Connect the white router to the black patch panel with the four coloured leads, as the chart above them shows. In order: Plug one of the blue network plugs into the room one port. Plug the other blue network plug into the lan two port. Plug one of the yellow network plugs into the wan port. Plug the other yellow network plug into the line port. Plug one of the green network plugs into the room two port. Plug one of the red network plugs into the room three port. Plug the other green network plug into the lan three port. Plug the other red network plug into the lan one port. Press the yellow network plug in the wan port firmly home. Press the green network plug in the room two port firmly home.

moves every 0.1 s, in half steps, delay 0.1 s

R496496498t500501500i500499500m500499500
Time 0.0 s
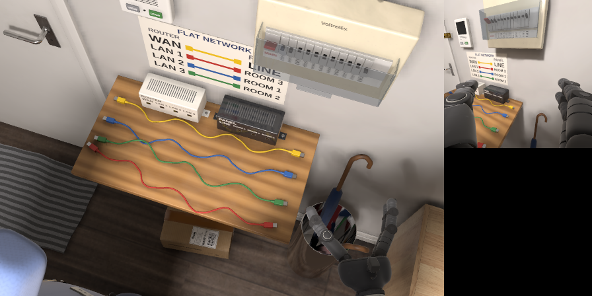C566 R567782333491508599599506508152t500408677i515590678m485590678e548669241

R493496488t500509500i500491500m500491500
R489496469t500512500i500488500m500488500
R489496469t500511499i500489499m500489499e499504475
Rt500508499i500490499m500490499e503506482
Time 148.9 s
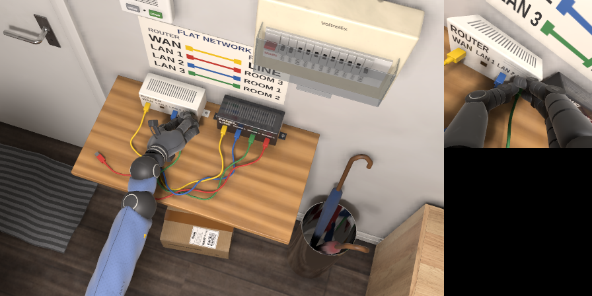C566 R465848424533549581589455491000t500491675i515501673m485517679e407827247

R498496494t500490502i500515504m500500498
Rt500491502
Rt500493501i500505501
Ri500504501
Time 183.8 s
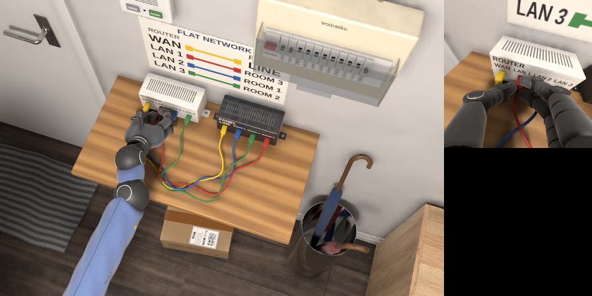C566 R445849427515560578599492487005t500485676i515513678m485513678e392832258

Rt500499500
hold
Rm500502500
hold
R499494498
R502486496
R505476494t500498500i500503500m500504501
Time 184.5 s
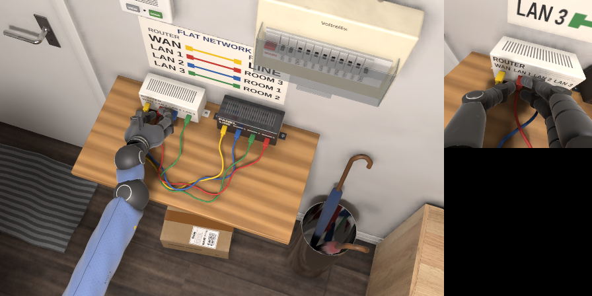C566 R445848428515560578599492487009t500484677i515514678m485515678e392832258

R502470493499500496500m500502500
R495468494498498491500i500502500m500501500
R482468499497498490500m500499500
R469472506497498487500
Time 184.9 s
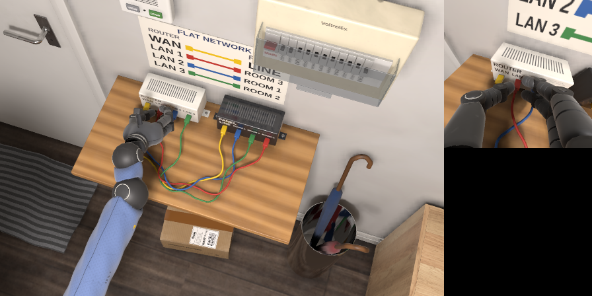C566 R445842427517560578598487488013t500482677i515517678m485518678e394831257

R461484512496498485500e512498496
R459496512496498485500
R463508511497498487500
R469518509499500488500
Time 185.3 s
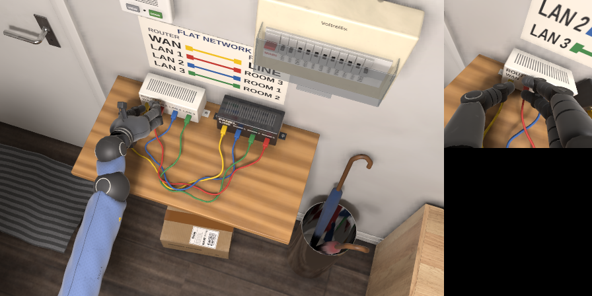C566 R437841429522560576597477490012t500482677i515517678m485517678e395831257

R479522506500500490500
R488524501500498490500
R493520501
R494516502
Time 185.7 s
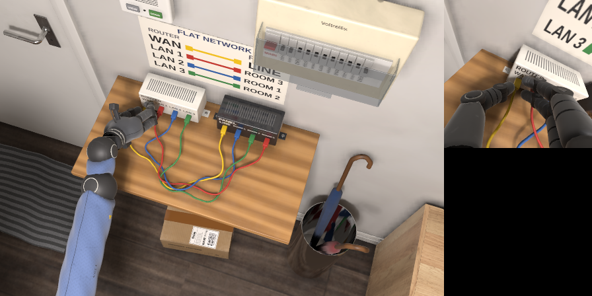C566 R433846431526560576595470491012t500482677i515517678m485517678e397831255

R498510504
R498506504
hold
hold
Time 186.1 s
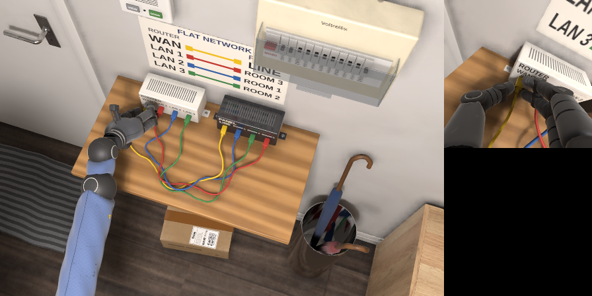C566 R433849432526559576595470491012t500482677i515517678m485517678e397831255

hold
R497500500
R497502502t500504500i500496500m500495500
R497500502t500505500i500495500
Rt500505500i500495500m500494500
